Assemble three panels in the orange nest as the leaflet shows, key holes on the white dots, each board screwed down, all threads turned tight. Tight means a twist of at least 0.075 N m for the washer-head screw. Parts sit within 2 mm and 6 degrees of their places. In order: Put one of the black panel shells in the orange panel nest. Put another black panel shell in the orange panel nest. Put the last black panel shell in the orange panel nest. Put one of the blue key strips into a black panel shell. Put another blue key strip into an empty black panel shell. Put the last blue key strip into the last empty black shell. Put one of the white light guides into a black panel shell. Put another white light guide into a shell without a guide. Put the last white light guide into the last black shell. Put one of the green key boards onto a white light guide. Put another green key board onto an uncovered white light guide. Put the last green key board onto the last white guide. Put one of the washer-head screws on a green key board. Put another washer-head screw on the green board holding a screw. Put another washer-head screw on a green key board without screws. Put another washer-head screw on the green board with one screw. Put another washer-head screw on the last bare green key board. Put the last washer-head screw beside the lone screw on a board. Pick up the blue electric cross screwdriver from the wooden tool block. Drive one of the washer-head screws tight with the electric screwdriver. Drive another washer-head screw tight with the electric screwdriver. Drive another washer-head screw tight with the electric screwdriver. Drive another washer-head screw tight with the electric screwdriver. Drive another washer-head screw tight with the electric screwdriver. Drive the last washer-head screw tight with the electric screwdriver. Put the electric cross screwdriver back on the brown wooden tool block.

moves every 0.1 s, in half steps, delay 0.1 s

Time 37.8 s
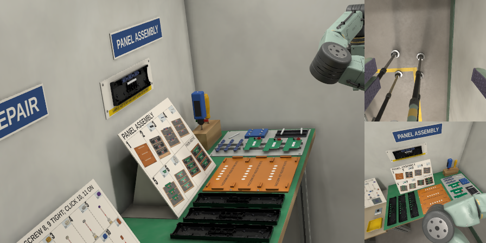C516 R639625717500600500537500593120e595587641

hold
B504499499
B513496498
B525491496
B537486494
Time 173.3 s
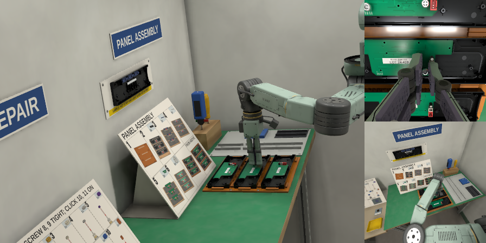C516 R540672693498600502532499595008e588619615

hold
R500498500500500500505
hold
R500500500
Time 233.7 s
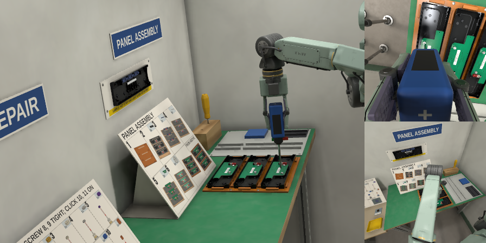C516 R556633669500600500401500517042e623589609

R410488534500524500500
R416500530499522502500
R444516519499514502500
R471526510499508502500
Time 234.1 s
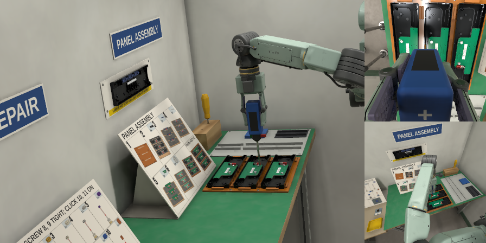C516 R538633675501600499405502532042e602588616

R492520503
hold
hold
hold
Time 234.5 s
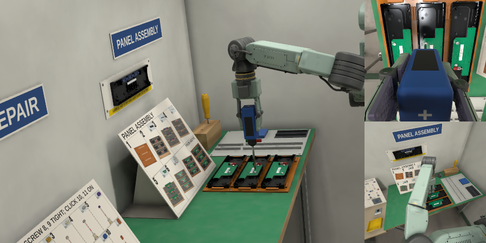C516 R537635676500600499406501534042e601589615

hold
R500502500
R497508501500504500500
R497512501500506500500
R498512499
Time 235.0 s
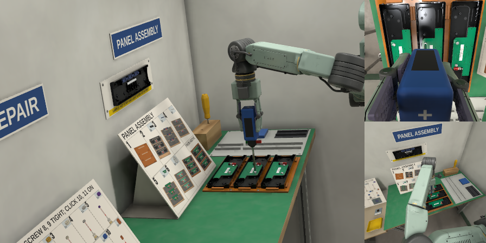C516 R536637676501600499407501536042e600590615

R500510500
R500514500
R498514499500502500500
R498514499
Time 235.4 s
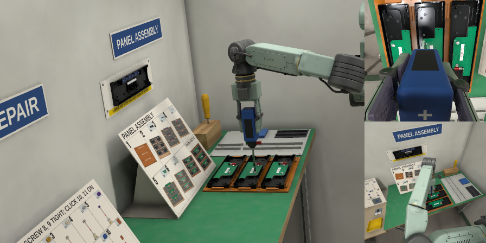C516 R536637676501600499407501537042e600591615

hold
hold
R500514500500502500500
hold
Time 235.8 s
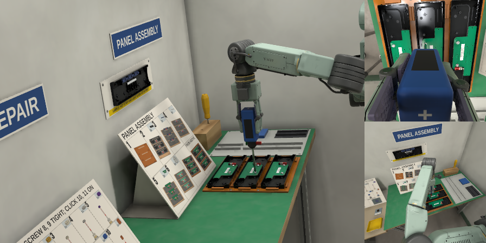C516 R536638676501600499407501537042e600591615

hold
R498514499500502500500
hold
hold
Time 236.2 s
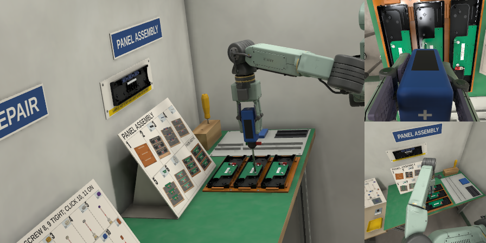C516 R536638676501600499408501539042e600591615

hold
R500514500
R500514500499502502500
hold
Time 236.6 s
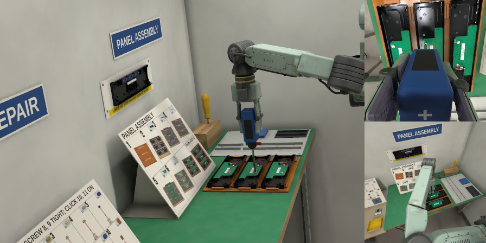C516 R536638676501600498408501539042e600591615

R498512499500502500500
R498514499
hold
hold
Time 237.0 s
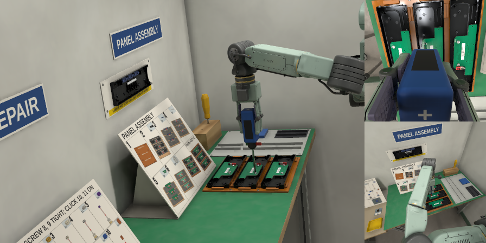C516 R536638676501600498408501540042e600591615

R501514498500502500500
hold
hold
R498514499500502500500
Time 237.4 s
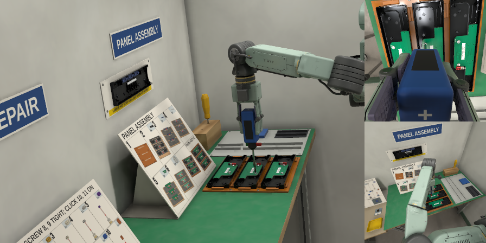C516 R536638676500600498409501540042e600592615

hold
hold
R500514500
hold
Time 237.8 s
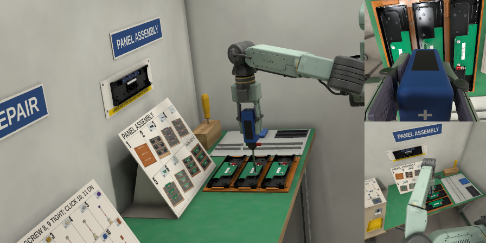C516 R536638676501600498409501541042e600592615

R500514500500504500500
R498500499500500500500
hold
hold
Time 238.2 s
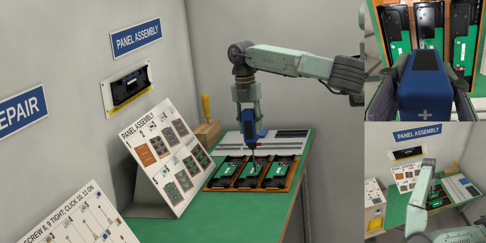C516 R536638676501600498407502538042e600591615

hold
hold
R500500500500490500500
R500500500500478500500
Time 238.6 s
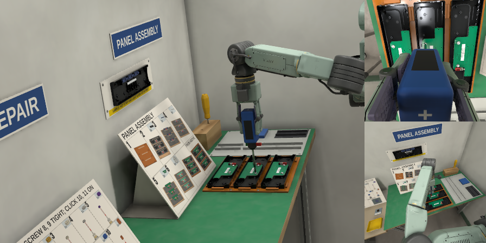C516 R536638676501600499406501534042e600591615

R500500500500472500500
R500500500500470500500
R500500500500480500500
hold
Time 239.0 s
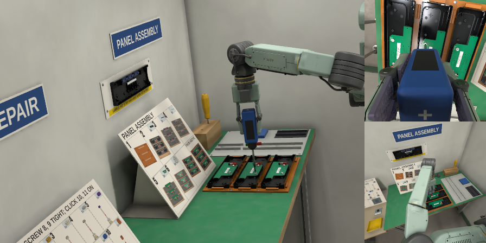C516 R536638676501600499401501516042e601589616

hold
R500480500
R494462504500502500500
R462462515499510502500
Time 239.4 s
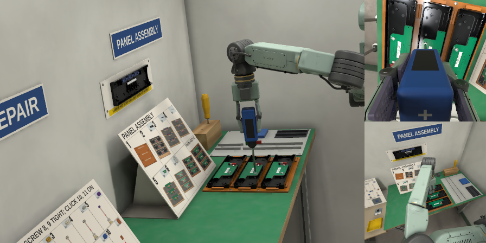C516 R536635676501600499401501516042e601587616

R428476525499520502500
R411488532499524502500
R421500530501522503500
R446514520501516503500
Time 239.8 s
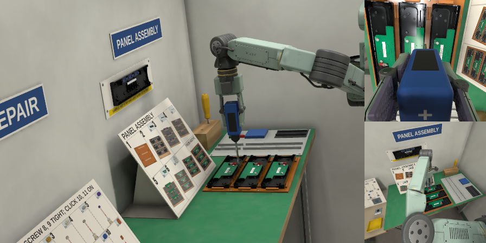C516 R519632682501600499405501531042e586588625

R474526507501508503500
R493520501
hold
hold
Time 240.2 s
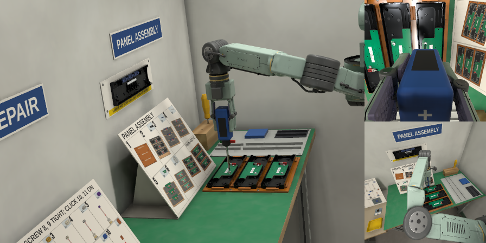C516 R516636683500600499406500534042e584590625

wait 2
R500500500500502500500
R498508499500504500500
R498512499500504500500
R500514500
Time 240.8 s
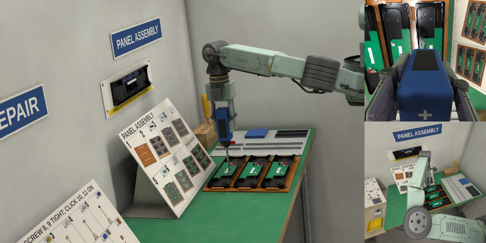C516 R516637683500600499407500536042e583591625

R500512500500502500500
R500516500
hold
R500516500500502500500
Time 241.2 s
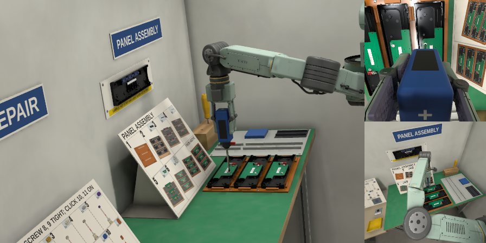C516 R516637683499600499407500537042e583591625

hold
R498516499
hold
R498516499500502500500
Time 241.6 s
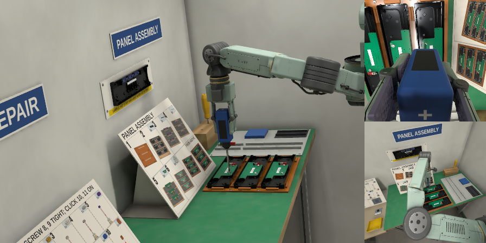C516 R516638683499600499407500538042e583591625

hold
hold
hold
R499514502500502500500
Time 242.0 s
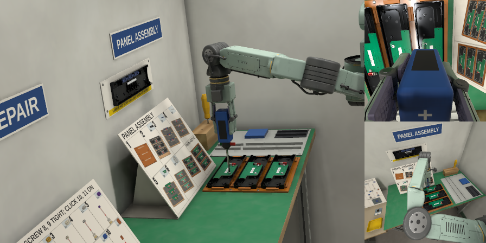C516 R516638683499600499408500539042e583592625

R500516500
hold
hold
hold
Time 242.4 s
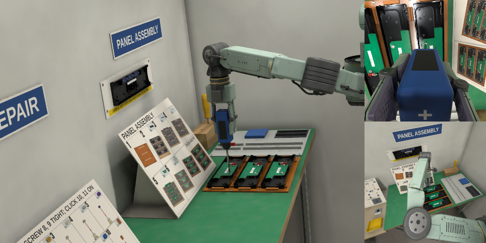C516 R516638683499600499408500539042e583592625

R498514499500502500500
R498516499
hold
hold
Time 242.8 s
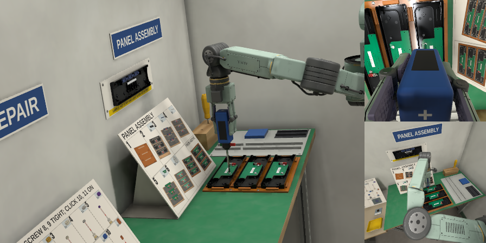C516 R516638683499600499408500540042e583592625

R500514500500502500500
R500516500
R500514500500502500500
hold
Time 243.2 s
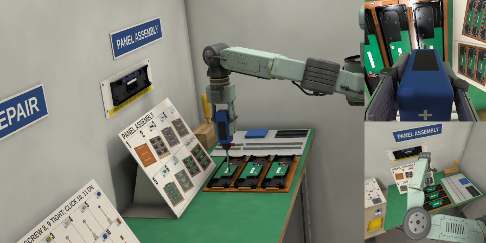C516 R516639683499600499409500541042e583592625

R498516499500502500500
hold
R499516502500502500500
hold
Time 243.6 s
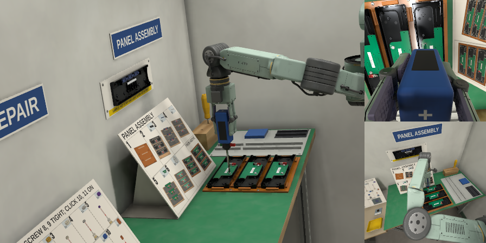C516 R516639683499600499409500541042e583592625

hold
R498516499500504500500
R497500501500500500500
hold
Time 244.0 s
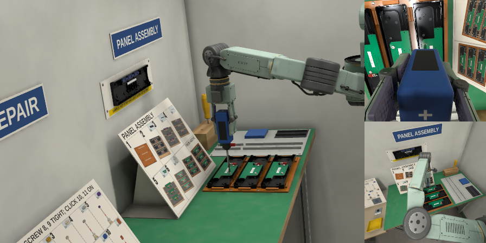C516 R516638683500600499408500539042e583592625

hold
hold
R500500500
R500500500500502500500
R500500500500490500500
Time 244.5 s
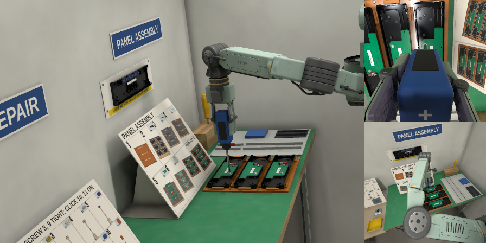C516 R516639683500600499407500538042e583592625

R500500500500478500500
R500500500500470500500
R500500500500472500500
R500500500500482500500
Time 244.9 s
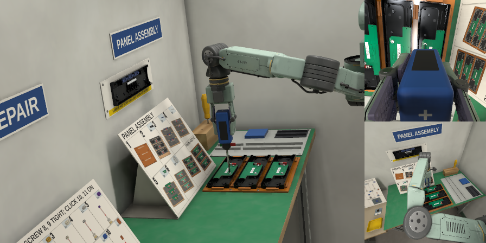C516 R516639683500600499402500519042e584590625

hold
hold
R500478500
R498458508
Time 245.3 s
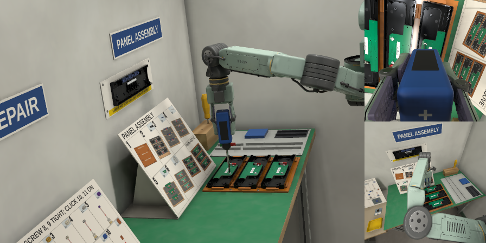C516 R515637683500600499401500516042e584589626

R491454545500504500500
R484468586499506502500
R478476607499508502500
R480482608500508500500
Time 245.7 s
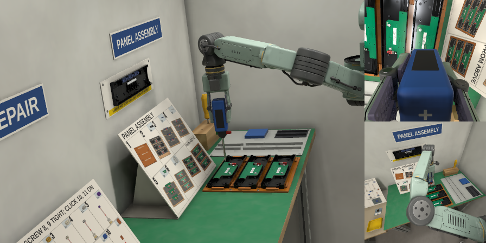C516 R512630698500600498402500520042e575585636

R479482610502508501500
R478482612502506501500
R479484610502506501500
R480484608501508503500
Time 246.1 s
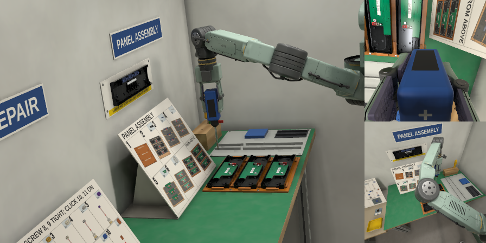C516 R508626722501600499403501525042e564583654

R478484607499508502500
R479482610499508502500
R478484612502506501500
R479484610501506503500
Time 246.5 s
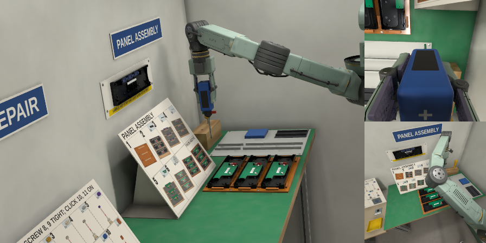C516 R503623745500600499405501530042e556583676

R479484606501508503500
R479482610501508503500
R479486606501506503500
R481494593501506503500
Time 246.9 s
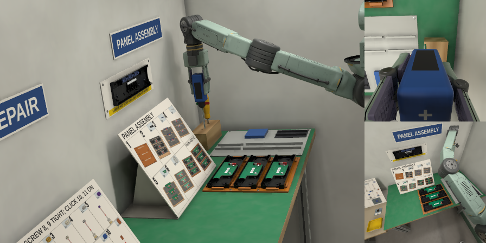C516 R498620768500600499406500535042e554585703

R486512560
R493526528
R494520504
R498506499500502500500
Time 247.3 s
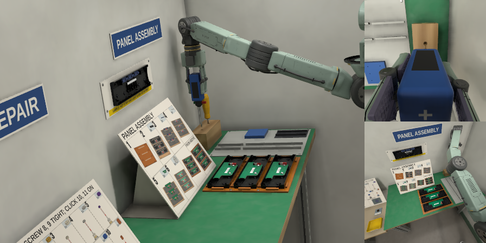C516 R496624777499600499407499537042e555588713

hold
hold
hold
R500504500500502500500
R500510500500504500500
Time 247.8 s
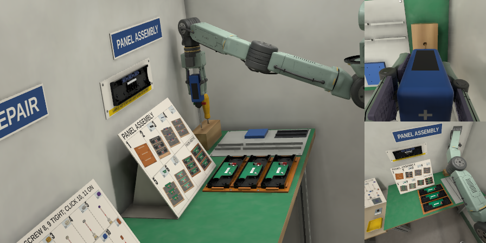C516 R496624777499600499407500538042e555588713

R500524500500504500500
R500536500
R501550498
R500558500
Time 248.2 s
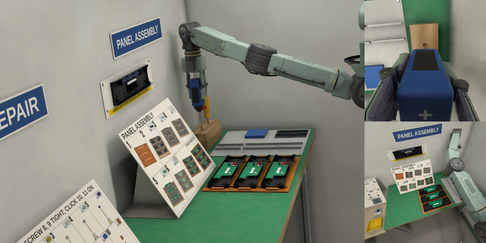C516 R496630777499600499408500540042e552591709

R501554498
R500542500
R500524500
hold
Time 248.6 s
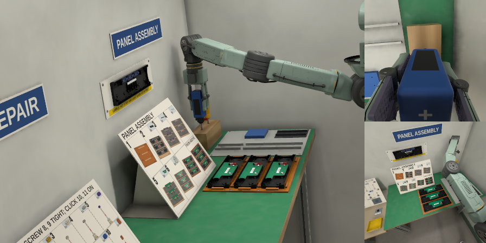C516 R496641777499600499408500540042e551595707

hold
R500498500
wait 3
R500500500500500500514
hold
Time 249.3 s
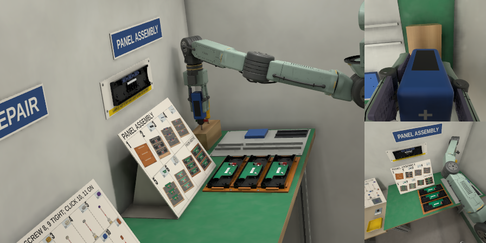C516 R496641777499600499408500540042e551595706

hold
hold
hold
hold
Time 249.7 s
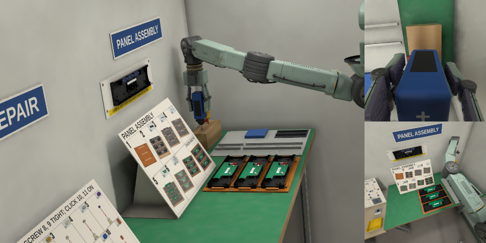C516 R496641777499600499408500540056e551595706

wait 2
R500494500
R500476500
R500454500
R500432500
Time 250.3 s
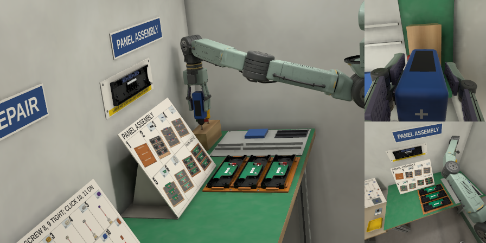C516 R496638777499600499408500540056e552593708

R500422500
R500418500
R510422494
R527432482
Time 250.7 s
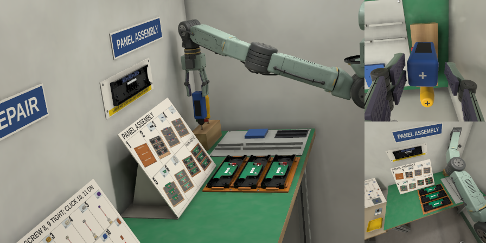C516 R496621777499600499408500540056e556586714

R545454468
R558478459
R567494455500500500500
R569500454
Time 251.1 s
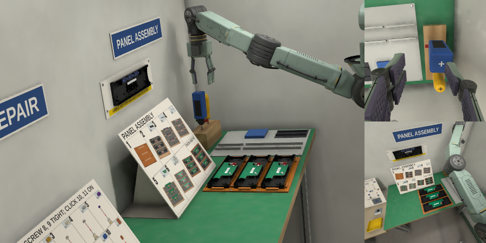C516 R505613771498600499408499540056e556581702

R564500456
R548502466
R534502477
hold
